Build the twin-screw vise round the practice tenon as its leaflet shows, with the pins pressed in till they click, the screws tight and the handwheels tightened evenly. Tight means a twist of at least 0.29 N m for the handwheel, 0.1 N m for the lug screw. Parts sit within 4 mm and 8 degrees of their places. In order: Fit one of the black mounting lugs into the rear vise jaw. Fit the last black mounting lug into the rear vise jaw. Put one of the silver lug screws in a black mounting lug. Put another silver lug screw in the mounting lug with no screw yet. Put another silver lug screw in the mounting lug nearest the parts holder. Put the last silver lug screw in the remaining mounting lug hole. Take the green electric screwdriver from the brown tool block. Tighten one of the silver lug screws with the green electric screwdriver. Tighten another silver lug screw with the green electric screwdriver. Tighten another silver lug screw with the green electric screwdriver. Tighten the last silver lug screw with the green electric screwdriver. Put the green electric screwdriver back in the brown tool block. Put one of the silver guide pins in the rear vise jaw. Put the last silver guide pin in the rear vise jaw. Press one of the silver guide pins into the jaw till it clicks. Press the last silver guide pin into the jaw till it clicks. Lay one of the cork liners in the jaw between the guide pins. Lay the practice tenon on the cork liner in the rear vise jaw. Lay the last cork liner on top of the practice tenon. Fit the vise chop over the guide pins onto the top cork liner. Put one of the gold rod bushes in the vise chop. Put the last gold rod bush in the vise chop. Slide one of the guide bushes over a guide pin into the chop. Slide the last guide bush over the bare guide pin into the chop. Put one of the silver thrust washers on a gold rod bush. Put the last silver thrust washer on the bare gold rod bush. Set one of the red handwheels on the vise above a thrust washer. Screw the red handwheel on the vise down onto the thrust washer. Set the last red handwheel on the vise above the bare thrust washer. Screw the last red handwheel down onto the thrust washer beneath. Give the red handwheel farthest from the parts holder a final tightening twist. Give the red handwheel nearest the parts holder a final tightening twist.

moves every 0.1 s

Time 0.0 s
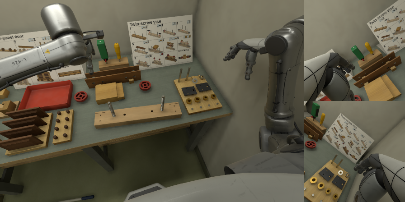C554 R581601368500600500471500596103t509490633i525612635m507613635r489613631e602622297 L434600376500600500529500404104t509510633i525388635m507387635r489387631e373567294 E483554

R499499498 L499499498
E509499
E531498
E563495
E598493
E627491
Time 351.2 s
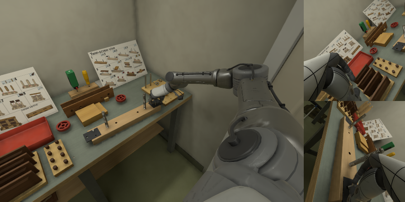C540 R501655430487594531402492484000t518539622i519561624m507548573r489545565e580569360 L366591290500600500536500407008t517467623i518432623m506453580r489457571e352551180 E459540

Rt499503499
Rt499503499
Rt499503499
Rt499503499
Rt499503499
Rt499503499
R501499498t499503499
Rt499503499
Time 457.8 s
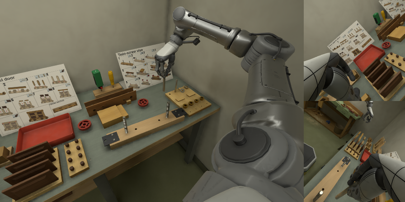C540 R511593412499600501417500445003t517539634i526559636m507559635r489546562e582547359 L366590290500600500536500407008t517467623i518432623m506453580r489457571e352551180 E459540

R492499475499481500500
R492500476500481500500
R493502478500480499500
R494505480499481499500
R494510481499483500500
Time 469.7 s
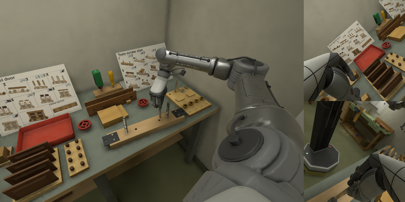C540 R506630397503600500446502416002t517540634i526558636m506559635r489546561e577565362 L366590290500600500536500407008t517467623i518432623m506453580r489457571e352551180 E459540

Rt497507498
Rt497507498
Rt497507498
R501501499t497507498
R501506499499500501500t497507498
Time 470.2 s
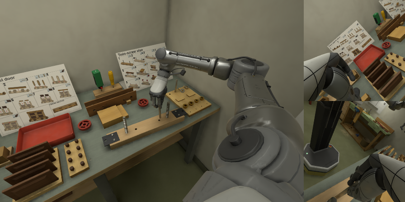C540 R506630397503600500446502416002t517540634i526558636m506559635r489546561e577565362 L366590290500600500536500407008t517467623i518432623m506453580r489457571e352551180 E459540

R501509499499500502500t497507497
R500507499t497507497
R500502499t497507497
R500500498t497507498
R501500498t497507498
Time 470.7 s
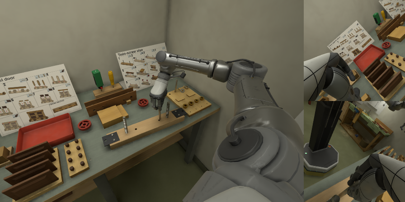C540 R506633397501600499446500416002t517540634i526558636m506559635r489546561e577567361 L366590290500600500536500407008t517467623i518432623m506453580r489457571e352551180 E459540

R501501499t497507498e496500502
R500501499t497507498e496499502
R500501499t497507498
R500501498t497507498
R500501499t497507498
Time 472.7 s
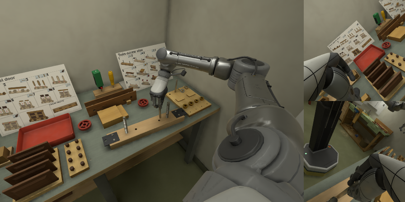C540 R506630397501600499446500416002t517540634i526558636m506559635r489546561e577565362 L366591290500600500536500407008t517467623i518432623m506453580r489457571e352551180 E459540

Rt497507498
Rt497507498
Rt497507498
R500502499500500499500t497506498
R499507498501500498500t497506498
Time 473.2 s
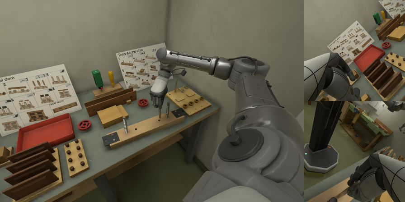C540 R506630397501600499446500416002t517540634i526558636m506559635r489546561e577565362 L366591290500600500536500407008t517467623i518432623m506453580r489457571e352551180 E459540

R499509498t497507498
R500506499t497507498
R501502499t497507498
R501500498t497507498
R500500498t497507498
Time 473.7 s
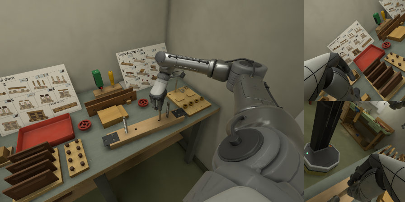C540 R506634397503600500446502416002t517540634i526558636m506559635r489546561e577567362 L366591290500600500536500407008t517467623i518432623m506453580r489457571e352551180 E459540

R500501499t497507498
R500501499t497506498
R500501499t497506498
R500501499t497507498
R500502499t497507498
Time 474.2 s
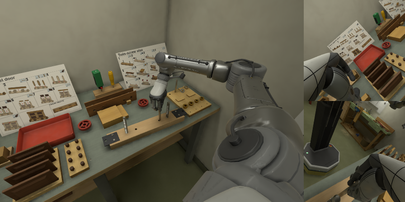C540 R506635397503600500446502416002t517540634i526558636m506559635r489546561e576567362 L366591290500600500536500407008t517467623i518432623m506453580r489457571e352551180 E459540

Rt497507498
R500502499t497506498
R501503499t497506498
Rt497506498
Rt497506498
Rt497506498
Rt497506498
R500500499t497506498
R500496499t497506498
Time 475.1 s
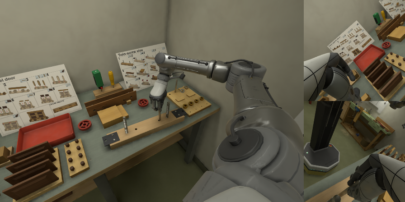C540 R506635397503600500446502416002t517540634i526558636m506559635r489546561e576568362 L366591290500600500536500407008t517467623i518432623m506453580r489457571e352551180 E459540

R501492499t497507498
R501489499t497507498i499496499
R501488499t497507498
R500489498500500499500t497506498
R500492498t497506498m501497499
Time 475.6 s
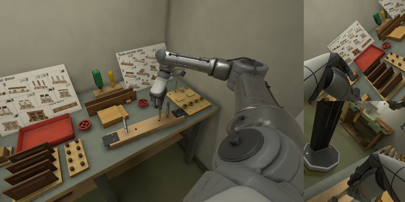C540 R506631397504600500446502416002t517540634i526558636m506559636r489546561e577566362 L366590290500600500536500407008t517467623i518432623m506453580r489457571e352551180 E459540

Rt497506498
R500498499t497506498
Rt497507498m500498499
Rt497507498
R500501498t497507498
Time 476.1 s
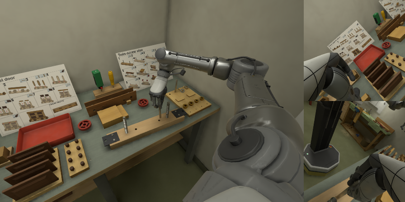C540 R506630397504600500446502416002t517540634i526558636m507559636r489546561e577565362 L366591290500600500536500407008t517467623i518432623m506453580r489457571e352551180 E459540

R499507498t497507498m500497499
R499509498t497506498
R499506498t497506498
R500502498t497506498
R501501498t497507498
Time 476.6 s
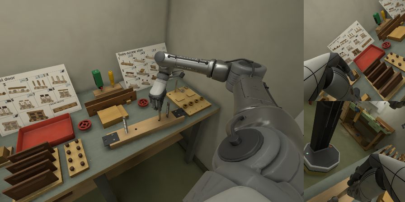C540 R506634396504600500446502416002t517539634i526558636m507559636r489546561e576567362 L366591290500600500536500407008t517467623i518432623m506453580r489457571e352551180 E459540

R501501499t497507498
R500501499t497507498
R500501499t497507498
R500501499t497507498
R500501499t497507498
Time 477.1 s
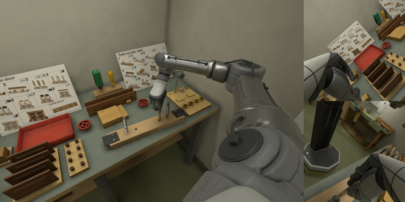C540 R506635396504600500447502416002t517540634i526558636m507559636r489546561e576568362 L366591290500600500536500407008t517467623i518432623m506453580r489457571e352551180 E459540

R500501499t497506498
R500502499t497506498
Rt497506498
R501502499t497506498
Rt497506498
Rt497506498
R501502499t497507498
Rt497507498
R501500499t497506498
R501496499t497506498
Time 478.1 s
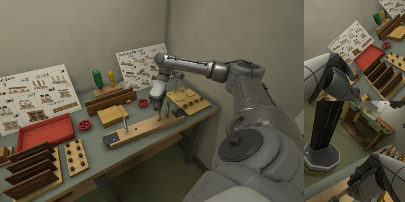C540 R506635397504600500446502416002t517540634i526558636m507559636r489546561e576568362 L366591290500600500536500407008t517467623i518432623m506453580r489457571e352551180 E459540

R501493499t497506498
R501489499t497507498
R501488499t497507498
R500489498t497507498
R500492498t497507498e496495503
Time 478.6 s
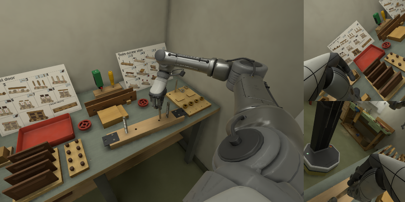C540 R506631396504600500447502416002t517539634i526558636m507559636r489546561e576566362 L366591290500600500536500407008t517467623i518432623m506453580r489457571e352551180 E459540

R500495499t497507498
Rt497507498
Rt497507498
Rt497506498
R500500499500500501500t497506498
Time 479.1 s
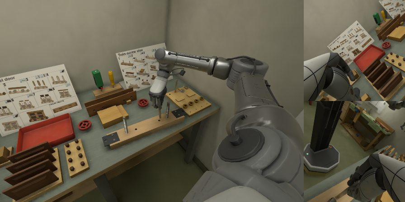C540 R506630396504600500446502416002t517540634i526558636m507559636r489546561e576565362 L366591290500600500536500407008t517467623i518432623m506453580r489457571e352551180 E459540

R501502499499500502500t497506498
R502505500498500503500t497507498
R503506500498500504500t497507498
R503506500498500504500t497507498m499497498
R503505500498500504500t497506498
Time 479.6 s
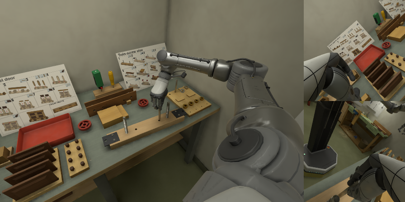C540 R506633397499600497447497416002t517539634i526558636m507559636r489546561e577567361 L366591290500600500536500407008t517467623i518432623m506453580r489457571e352551180 E459540

R502503500t497506498
Rt497506498
Rt497507498
Rt497507498
Rt497507498
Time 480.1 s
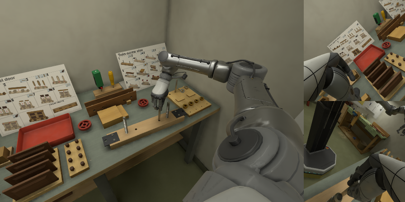C540 R507634397497600496447494416002t517540634i526558636m506559635r489546561e577568361 L366591290500600500536500407008t517467623i518432623m506453580r489457571e352551180 E459540

R500497498t497506498
R500494498499500500500t497506498
R501493499498500500500t497506498
Rt497507498
R500497499t497507498
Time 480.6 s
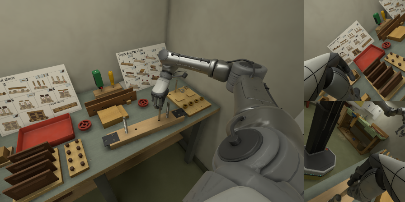C540 R507633397496600494447493416002t517540634i526558636m506559635r489546561e577568362 L366591290500600500536500407008t517467623i518432623m506453580r489457571e352551180 E459540

Rt497507498
Rt497506498
R500501499t497506498
R500504499501500499500t497506498
R500506498t497507498
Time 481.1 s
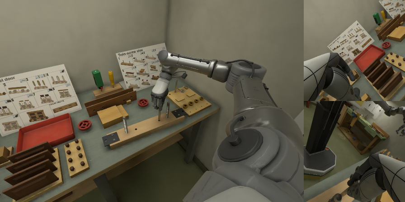C540 R507634397497600494447494416002t517539634i526558636m506559635r489546561e576568362 L366591290500600500536500407008t517467623i518432623m506453580r489457571e352551180 E459540

R500504498500500499500t497507498
Rt497507498
R500500499t497507498
R500500498t497506498
R500501498t497506498
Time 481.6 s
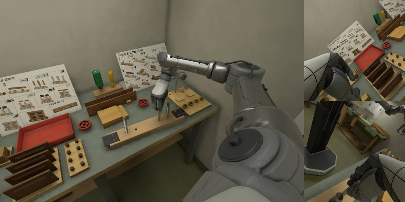C540 R507635397498600494447494416002t517540634i526558636m506559635r489546561e576569362 L366591290500600500536500407008t517467623i518432623m506453580r489457571e352551180 E459540

R500501499t497507498
R500502499t497507498
R500502499t497507498
Rt497507498
R501501499t497506498
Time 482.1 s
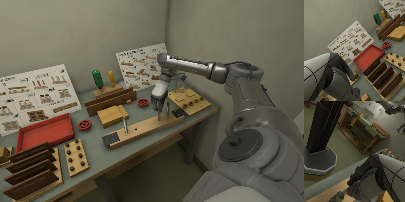C540 R507636397498600494447494416002t517540634i526558636m506559635r489546561e575570362 L366591290500600500536500407008t517467623i518432623m506453580r489457571e352551180 E459540

R501501498t497506498
Rt497506497
R500501499t497507498
Rt497507498
Rt497507498
Rt497507498m500498500
R500499499t497507498
Rt497506498
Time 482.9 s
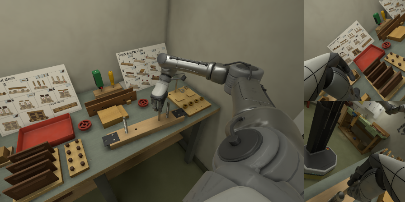C540 R506637397498600494447494416002t517540634i526558636m506559636r489546561e575570362 L366591290500600500536500407008t517467623i518432623m506453580r489457571e352551180 E459540

Rt497506498
Rt497507498
Rt497507498
Rt497507498
R500499499t497507498
Rt497507498
Rt498505499i499497499
Rt499501500i500499500m500499500
Rt500499500i500501500m500501500
hold
Rt500499500i500501500m500501500
Rt500499500i500501500m500502500
Rt499497500i500504500m500504500
Rt499494499i500511499m500509499r500499503
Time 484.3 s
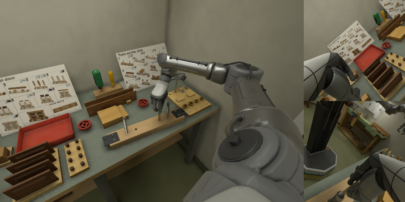C540 R506637397498600494447494416009t516536635i526561636m506563636r489546562e575570362 L366591290500600500536500407008t517467623i518432623m506453580r489457571e352551180 E459540

Ri499511499m500509499r500499506
Ri500506500m500505500r500498507
Rt500500501i500501500r500499506
Ri500498500m501499500r500499504
Rt500501500
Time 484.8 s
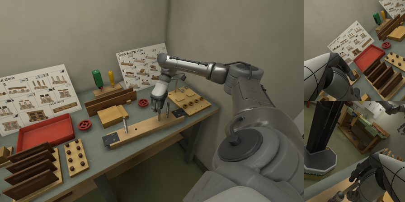C540 R506637397498600494447494416019t516533635i526568635m507569635r489543571e575570362 L366591290500600500536500407008t517467623i518432623m506453580r489457571e352551180 E459540

hold
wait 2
R501498498
R501491498
R501483498
R501476499
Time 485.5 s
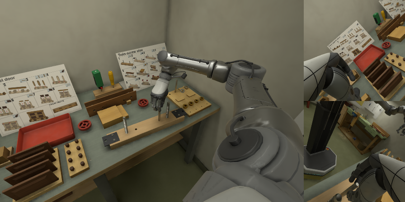C540 R507633397498600494447494416019t516533634i525568635m507569635r489543571e576568362 L366591290500600500536500407008t517467623i518432623m506453580r489457571e352551180 E459540

R500471499t500497500i500503500m500502500
R500465499t499496500i500505500m500504500
R501463500500501500500
R504471505500507500500
R506482511500513500500t500499500
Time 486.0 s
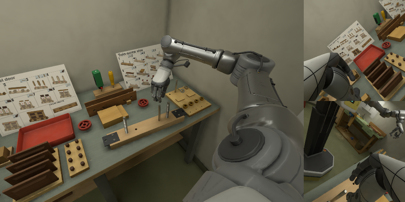C540 R508617399498600495441494419027t515529634i525573635m507572635r489543571e579561362 L366591290500600500536500407008t517467623i518432623m506453580r489457571e352551180 E459540

R509492515500517500500
R510497518500519500500
R510499519500520500500e508493496
R510499518501520500500
R510498518501520500500
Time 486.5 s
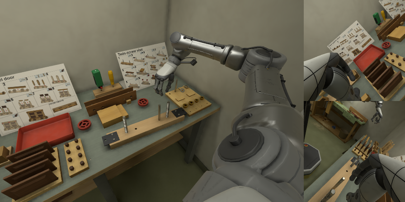C540 R512616407497600495420495440027t515529634i525573635m507573635r489543571e583556359 L366590290500600500536500407008t517467623i518432623m506453580r489457571e352551180 E459540

R509498518501520500500
R510499518501520500500
R510499518501519500500
R510499518501520499500
R509499518501520499500
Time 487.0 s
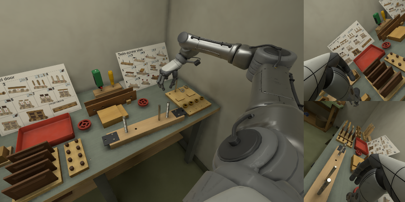C540 R517616419496600497403496476027t515529634i525573635m507573635r489543571e587554357 L366590290500600500536500407008t517467623i518432623m506453580r489457571e351551180 E459540

R509499518501520500500
R510499518501520500500
R510500517501520500500
R509500517501519499500
R509501518501519499500
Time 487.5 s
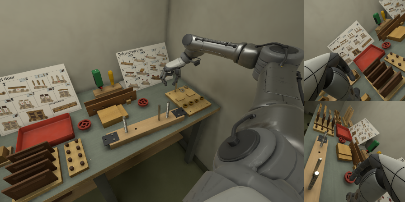C540 R521616429497600499401497510027t515529634i525573635m507573635r489543571e590552355 L366590290500600500536500407008t517467623i518432623m506453580r489457571e351551180 E459540

R509501519501520500500e501494499
R509502518501520500500
R509501518501520499500
R509502517501520499500
R509501518501520499500
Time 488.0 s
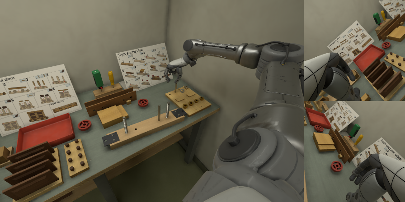C540 R526618439497600500410498544027t515529634i525573635m507573635r489543571e591550354 L366591290500600500536500407008t517467623i518432623m506453580r489457571e351551180 E459540

R509502518501520499500
R509502518501520500500
R509502518501520500500
R509502518501520499500
R508502518500520499500
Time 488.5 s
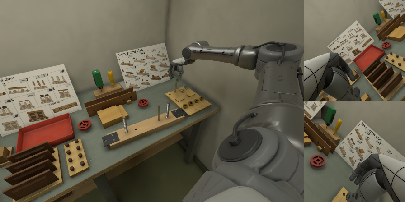C540 R531620449498600501431498573027t515529634i525573635m507573635r489543571e590550355 L366591290500600500536500407008t517467623i518432623m506453580r489457571e351551180 E459540

R508502518500520499500
R508502518501520499500
R509502518501520499500
R509502518501520499500
R509502518500520499500
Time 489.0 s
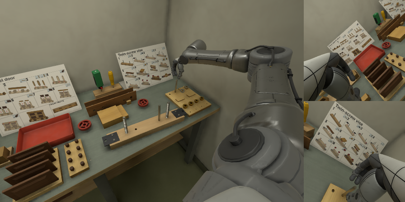C540 R535621458499600500458499591027t515529634i525573635m507573635r489543571e586554357 L366591290500600500536500407008t517467623i518432623m506453580r489457571e351551180 E459540

R508502518500520499500
R508502518500519499500
R508502516501518499500
R507502514501516499500
R505504510500514499500
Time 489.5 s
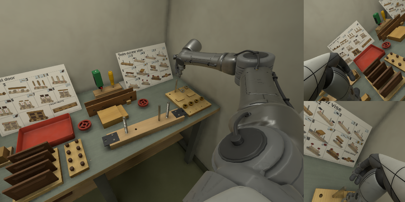C540 R540623468499600500491500600027t515529634i525573635m507573635r489543571e579559361 L366591290500600500536500407008t517467623i518432623m506453580r489457571e351551180 E459540

R504506507500511499500
R502509504
R501511502501502499500
R500507500
R500502499
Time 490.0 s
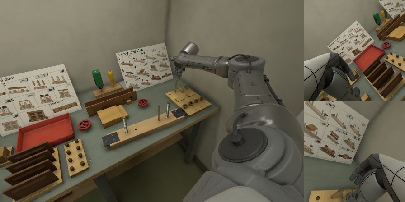C540 R541628470500600500499500600027t515529634i525573635m507573635r489543571e575563363 L366591290500600500536500407008t517467623i518432623m506453580r489457571e352551180 E459540

hold
hold
R500498498
hold
hold
R500497498
Re496497503
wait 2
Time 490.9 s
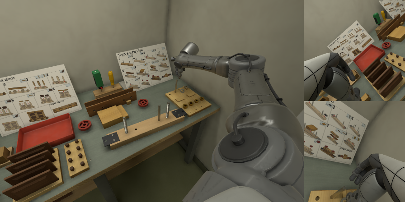C540 R541628470500600500499500600027t515529634i525573635m507573635r489543571e575562363 L366591290500600500536500407008t517467623i518432623m506453580r489457571e351551180 E459540

R498506499
R496513501500499500500
R495519501
R496520501500499500500
R498520500
